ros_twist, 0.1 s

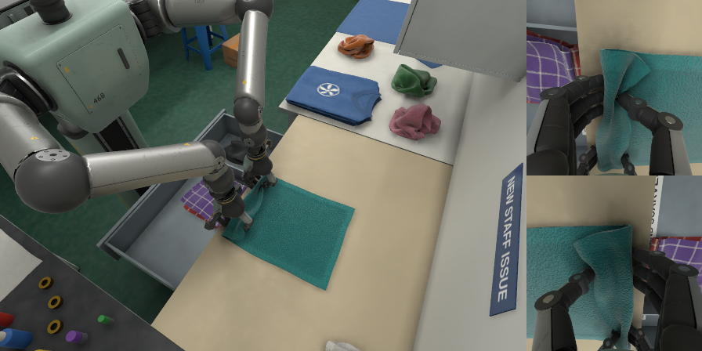R 535 -69 801, 7 2 -100, -100 1 -7, 51, tips 0 -35 145, 23 33 147, 0 34 146, -23 34 147. L 533 90 801, 6 -2 -100, 100 1 6, 16, tips 0 14 140, 23 -20 144, 0 -19 144, -23 -19 144. Base. Camera 832 -357 1592, -32 49 -81, 87 49 -4

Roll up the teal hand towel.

right_twist: {linear: {x: 0.000, y: 0.000, z: 0.000}, angular: {x: 0.00, y: 0.00, z: 0.00}}
right_gripper: {position: 0.034}
right_thumb: {thumb_x: 0.000, thumb_y: 0.058, thumb_z: -0.010}
right_index: {index_x: 0.000, index_y: -0.034, index_z: 0.000}
right_middle: {middle_x: 0.000, middle_y: -0.032, middle_z: -0.001}
right_ring: {ring_x: 0.000, ring_y: -0.035, ring_z: 0.000}
left_twist: {linear: {x: 0.000, y: 0.000, z: 0.000}, angular: {x: 0.00, y: 0.00, z: 0.00}}
left_gripper: {position: 0.018}
left_thumb: {thumb_x: 0.000, thumb_y: 0.000, thumb_z: 0.000}
left_index: {index_x: 0.000, index_y: -0.010, index_z: 0.003}
left_middle: {middle_x: 0.000, middle_y: 0.000, middle_z: 0.000}
left_ring: {ring_x: 0.000, ring_y: 0.000, ring_z: 0.000}
cmd_vel: {linear: {x: 0.000, y: 0.000}, angular: {z: 0.00}}
